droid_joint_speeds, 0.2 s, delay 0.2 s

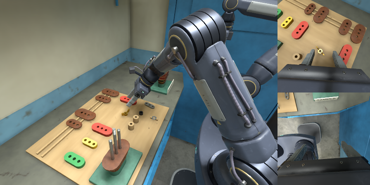R joints -3 -30 -3 113 -22 97 -2, 199 -321 288, 0 0 -100, 0 -100 0, 110. L joints -31 48 10 94 -70 58 -73, 527 -6 97, 52 25 -82, 43 -90 0, 57. Torso joints 500. Base. Camera 250 502 534, 34 -76 -56, -91 -42 2

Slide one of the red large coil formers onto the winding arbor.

[0.00, 0.00, 0.00, 0.00, 0.00, 0.00, 0.00, 0.00, 0.05, 0.29, 0.09, -0.27, -0.20, -0.37, -0.50, 0.48, 0.000, 0.000, 0.000, 0.00]
